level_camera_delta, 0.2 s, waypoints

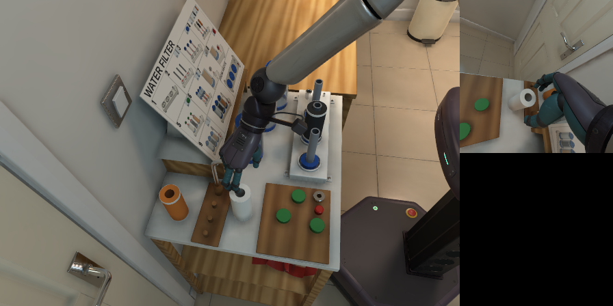R -26 687 405, 1 100 0, -65 1 -76, 69, tips 15 5 124, 24 89 125, 6 89 125, -10 40 66, -22 39 60. Base. Camera 868, -8 82 57, 100 9 0

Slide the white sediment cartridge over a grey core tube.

R484516483499492500501t500500500i500499500m500500500r500500500l500500499 B500500500
